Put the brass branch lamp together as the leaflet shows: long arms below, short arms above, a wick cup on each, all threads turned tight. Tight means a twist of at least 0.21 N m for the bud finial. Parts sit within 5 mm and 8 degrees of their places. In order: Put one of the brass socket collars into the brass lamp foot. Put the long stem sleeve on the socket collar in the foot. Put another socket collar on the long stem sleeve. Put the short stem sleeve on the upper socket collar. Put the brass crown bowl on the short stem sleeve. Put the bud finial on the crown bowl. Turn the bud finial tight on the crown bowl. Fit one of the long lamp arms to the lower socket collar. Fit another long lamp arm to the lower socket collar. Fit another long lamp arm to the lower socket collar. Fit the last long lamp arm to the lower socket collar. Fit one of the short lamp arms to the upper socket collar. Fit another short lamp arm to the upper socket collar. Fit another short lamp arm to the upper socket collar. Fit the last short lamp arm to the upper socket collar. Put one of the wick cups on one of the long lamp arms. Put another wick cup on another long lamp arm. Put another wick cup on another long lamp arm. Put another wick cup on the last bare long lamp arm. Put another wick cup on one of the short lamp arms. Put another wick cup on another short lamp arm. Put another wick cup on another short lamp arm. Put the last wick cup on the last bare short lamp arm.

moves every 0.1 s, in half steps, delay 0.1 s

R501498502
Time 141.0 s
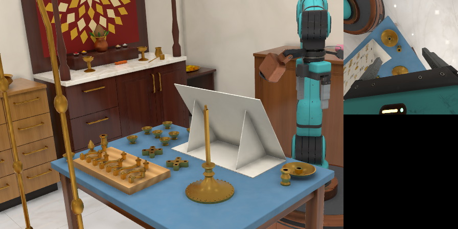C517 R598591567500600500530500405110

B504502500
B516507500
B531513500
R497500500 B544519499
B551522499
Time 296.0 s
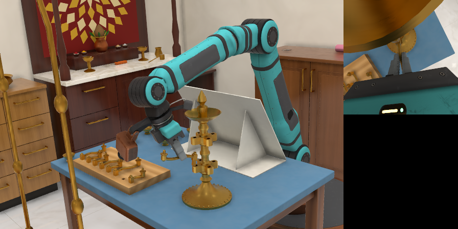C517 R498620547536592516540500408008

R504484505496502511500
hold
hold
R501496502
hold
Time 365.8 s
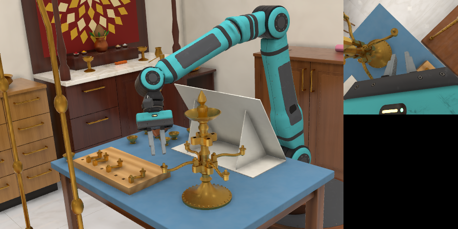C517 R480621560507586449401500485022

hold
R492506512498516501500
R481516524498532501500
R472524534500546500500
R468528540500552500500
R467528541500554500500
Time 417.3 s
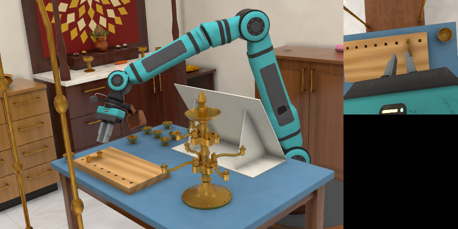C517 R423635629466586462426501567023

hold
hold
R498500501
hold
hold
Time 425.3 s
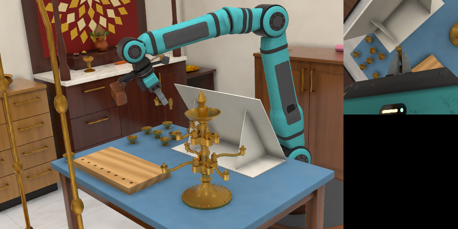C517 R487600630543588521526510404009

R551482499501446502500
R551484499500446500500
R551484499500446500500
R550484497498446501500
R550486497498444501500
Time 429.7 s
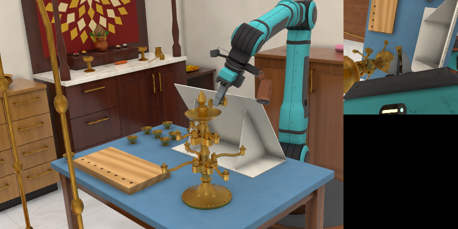C517 R528594593456589514539505592009

R504506424501444502500
R502506422501446502500
R501508421501446502500
R498508418503446500500
R496510414503444500500
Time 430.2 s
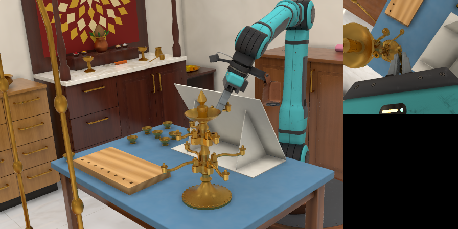C517 R528596578454589499504503600009

R493510414501446502500
R492508423501452502500
R493506433501460502500
R495504447501468502500
R496502461500476503500
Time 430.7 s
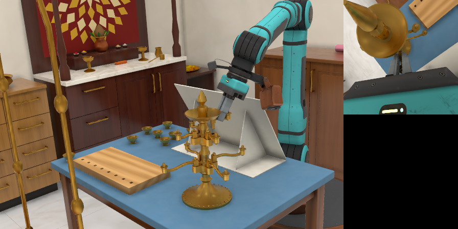C517 R527598563456589486472501596009

R498502476
hold
hold
R501496502
hold
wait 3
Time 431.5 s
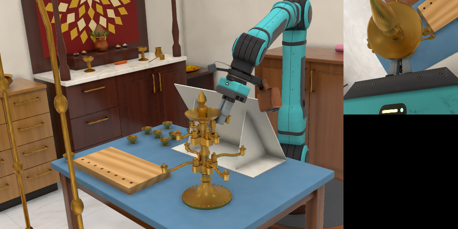C517 R526599558456588482464501593009

R503502503
R503506503
R503508503
R501508502
hold
hold
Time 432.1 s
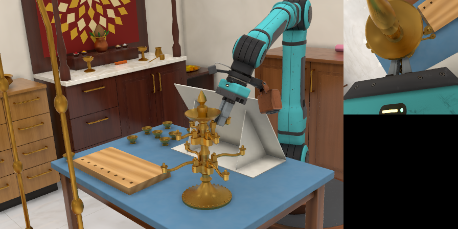C517 R526600558456588482464501593009

hold
hold
R501498504
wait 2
R503502503
R503508503
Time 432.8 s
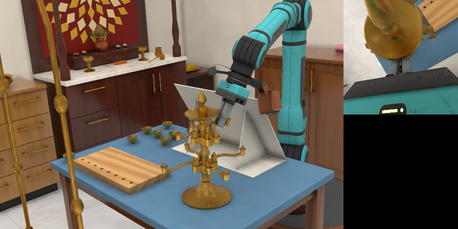C517 R526601558456588482464501593009

R503514503
R503516503
R503516503
R503512503
hold
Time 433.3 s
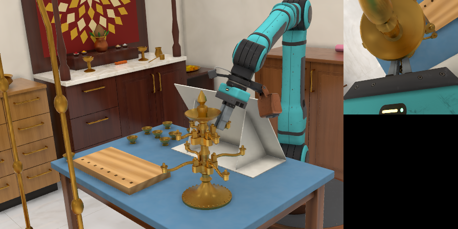C517 R526603558456588482464501593009

R503502503
hold
hold
R503502503502500499510
R503502503502500499508
hold
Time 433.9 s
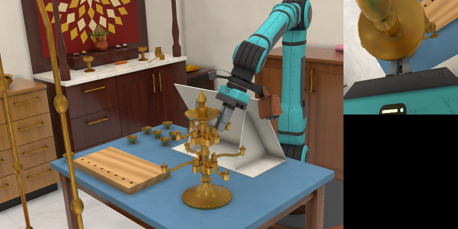C517 R526604558455588482464501593009

R501498502
hold
hold
hold
hold
hold
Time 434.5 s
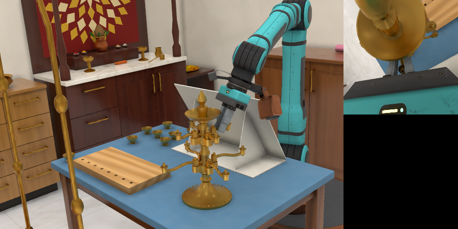C517 R526605558456588483464501593017

R513470510
R525442518499502498500
R536408533497508500500
R536392548494516500540
R524400582494522500540
R512416613494526500540
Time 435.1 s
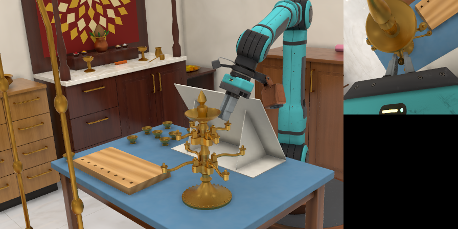C517 R530595562456588483467502594026

R499442642497528497500
R489462658499528496500
R483478663500526494500
R479486664502524496500
R477494666502524496500
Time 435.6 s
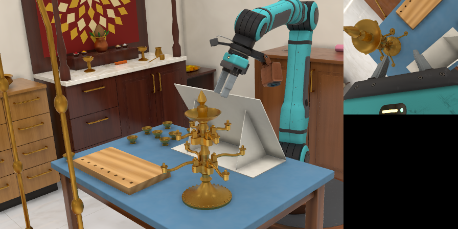C517 R530583586455588488483505599066

R477498666502524496500
R476502664502524493500
R476504664502522493500
R475506665502522493500
R473508664503522495500
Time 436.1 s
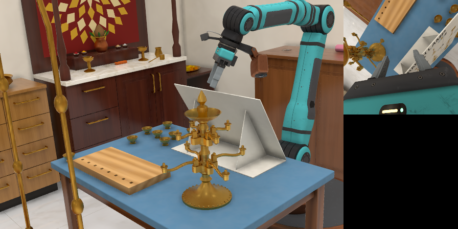C517 R526583617457590495498505600066

R475508663503522495500
R474510658503522495500
R473514657502522493500
R471516655502522493500
R468522655502522493500
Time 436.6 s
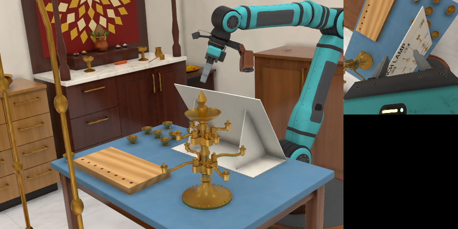C517 R521585647461592501512504599066

R467526653502522493500
R464532653502524493500
R461540653502524493500
R457548651502526493500
R453556649502526493500
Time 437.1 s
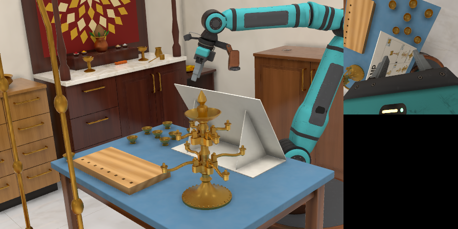C517 R515590676466594506526504597066

R449566645501528492500
R447574639499528493500
R442586630499530493500
R440596621499530493500
R438606610499530490500
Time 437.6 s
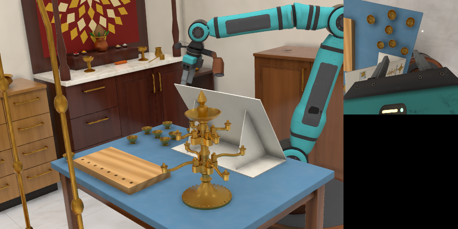C517 R507600700472595510540503591066

R436614598499528490500
R435622584498528491500
R434628571499528493500
R437624556498526494500
R443614541498522494500
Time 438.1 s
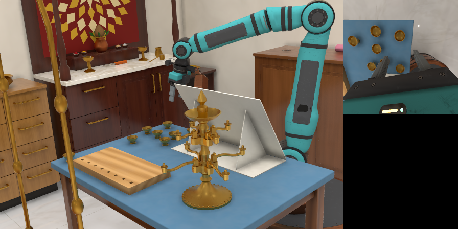C517 R494623720480597513558501581066

R457592526499518496500
R470566515
R482540507500508500500
hold
hold
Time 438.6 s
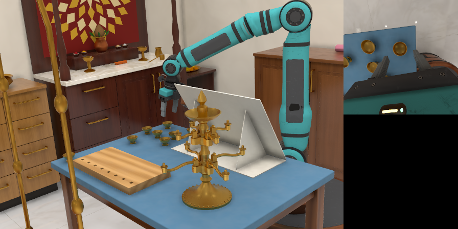C517 R485640726485598514567500574066

hold
R502498499500500500500
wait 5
R500496497
hold
hold
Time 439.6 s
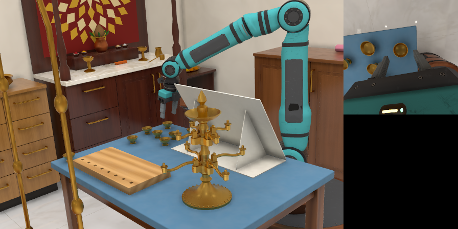C517 R485641726485598514568500573066

hold
hold
R500520503
R497540505
R492554506
R492554506
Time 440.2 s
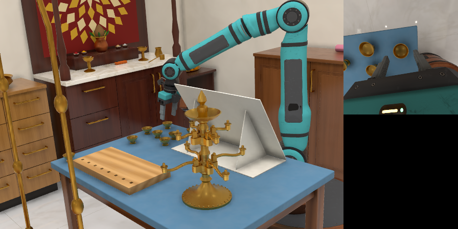C517 R484645726485598514568500573066

R494544505
R498532504
hold
hold
hold
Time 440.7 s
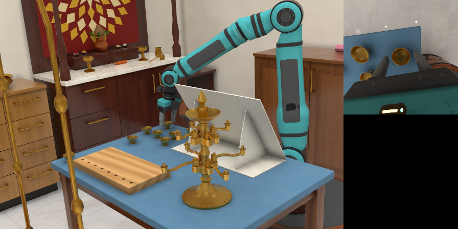C517 R483652728485598514568500573066

R502500499500500500460
R502498499500500500460
R502498499500500500460
hold
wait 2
R502498499500500500460
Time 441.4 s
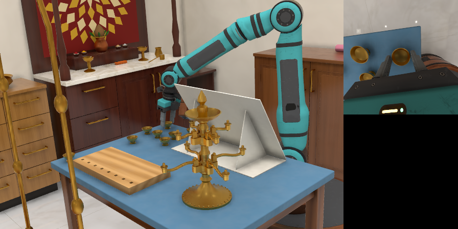C517 R483652728485598514568500573047

R502498499500500500490
R502498499500500500490
R502498499500500500490
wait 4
R499474496
R491450489
R472434474501502502500
R451432458501504502500
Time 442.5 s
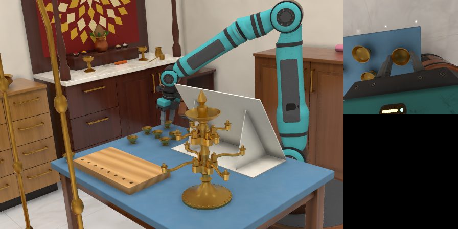C517 R482650727485598514568500573047

R429436437501508502500
R412434420501508502500
R407432406503510503500
R411430395503508503500
R426428384503508503500
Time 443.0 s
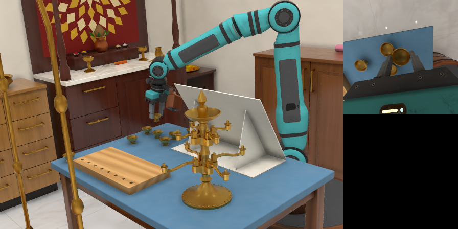C517 R469638716485598516571499570047

R441428374
R463430366503506503500
R486432360
R511436358
R530440359
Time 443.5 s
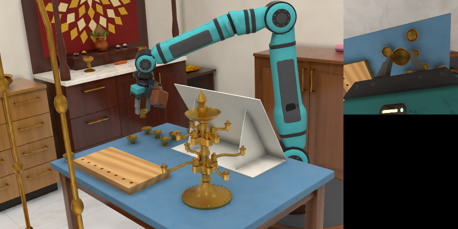C517 R458625693485597519574499567047

R550446361501500502500
R565452364
R577458367503498503500
R589460373
R596466378501496502500
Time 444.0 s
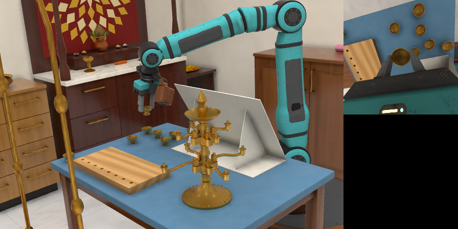C517 R466615667484597520575499566047

R604468381
R608472386500496500500
R611474390500496500500
R616478392500494500500
R617480394500494500500
